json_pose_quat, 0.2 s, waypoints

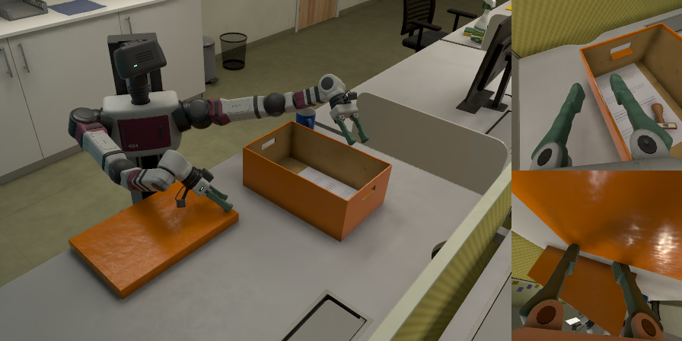R 523 216 794, 15 69 -70, -97 -3 -24, 56. L 480 666 940, 82 18 -54, 31 -93 17, 44. Camera 1594 24 1683, -79 21 -58, 25 97 2
{"right": {"position": [0.523, 0.216, 0.794], "rotation": [0.338, -0.693, 0.609, 0.186], "gripper": 0.056}, "left": {"position": [0.480, 0.666, 0.940], "rotation": [0.002, -0.859, -0.181, -0.478], "gripper": 0.044}}

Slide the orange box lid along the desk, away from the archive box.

{"right": {"position": [0.527, 0.203, 0.788], "rotation": [0.334, -0.693, 0.611, 0.185]}, "left": {"position": [0.481, 0.667, 0.939], "rotation": [0.002, -0.860, -0.181, -0.478]}}
